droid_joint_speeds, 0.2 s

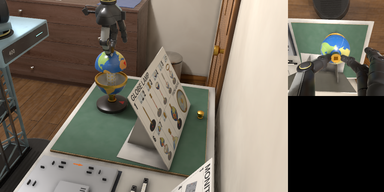R joints 36 18 49 128 -19 41 -63, 535 65 293, 0 3 -100, 3 100 3, 25, tips 0 -26 175, 30 95 176, 0 22 177, -30 99 175. Torso joints 563. Base. Camera 874 -938 745, -16 82 -54, 98 21 3

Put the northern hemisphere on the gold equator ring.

[-0.09, 0.09, -0.10, 0.05, -0.13, -0.12, 0.11, 0.94, 0.000, 0.000, 0.000, 0.000, 0.000, 0.000, 0.000, 0.000, 0.000, 0.000, 0.000, 0.000, 0.000, 0.000, 0.000, 0.00]
